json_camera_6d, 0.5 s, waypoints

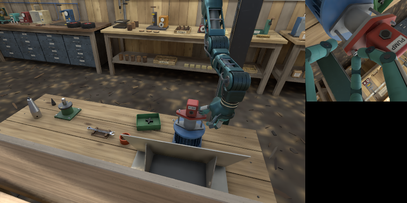R 239 55 770, -28 24 93, -31 -94 15, 29, tips 0 -47 153, 10 6 151, -8 5 150. Base. Camera 692, -1 -83 -56
{"arm": {"position": [0.239, 0.055, 0.770], "rotation": [-0.910, 0.242, -0.338, -0.305, -0.941, 0.149], "gripper": 0.029, "thumb": [0.000, -0.047, 0.153], "index": [0.010, 0.006, 0.151], "middle": [-0.008, 0.005, 0.150]}, "base": [0.000, 0.000, 0.000]}

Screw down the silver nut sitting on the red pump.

{"arm": {"position": [0.239, 0.053, 0.770], "rotation": [-0.895, 0.258, -0.363, -0.326, -0.935, 0.140], "gripper": 0.033, "thumb": [0.000, -0.047, 0.153], "index": [0.012, 0.007, 0.153], "middle": [-0.012, 0.007, 0.152]}, "base": [0.000, 0.000, 0.000]}
